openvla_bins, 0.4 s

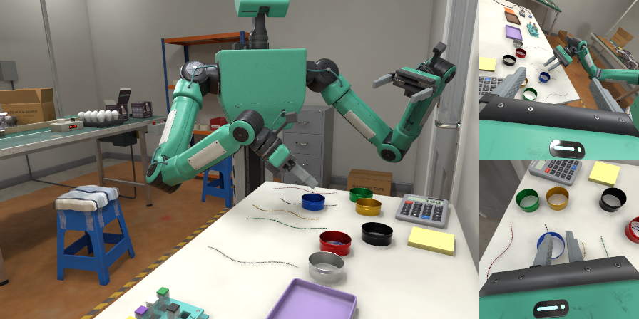R 177 55 809, 76 64 5, -7 16 -98, 24. L 430 -190 901, -83 37 -42, -56 -47 68, 110. Camera 338, -3 -97 -25

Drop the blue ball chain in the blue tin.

127 133 81 113 96 168 56 128 128 128 128 128 128 255
